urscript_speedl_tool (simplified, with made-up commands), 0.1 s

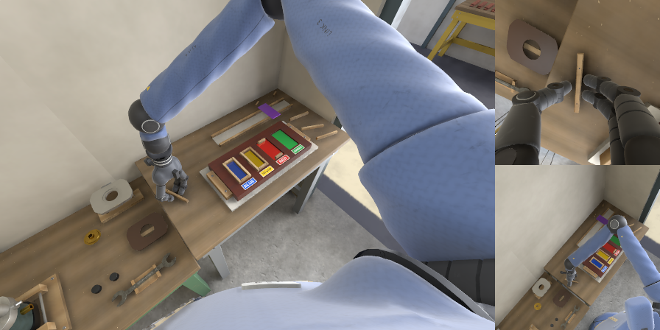R -283 720 401, -6 99 -11, 45 12 88, 19, tips 0 -22 176, 15 20 178, -15 20 178. Base. Head -13 53. Camera 744, 0 80 60, 100 0 0

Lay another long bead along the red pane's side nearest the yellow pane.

speedl(in_tool([0.000, 0.000, 0.000, 0.00, 0.00, 0.00]), a=5)
rq_move(223)
set_thumb([0.000, 0.020, 0.000])
set_index([0.000, -0.020, -0.003])
set_middle([0.000, -0.016, -0.002])
set_base([0.000, 0.000, 0.00])
set_head([0.00, 0.00])
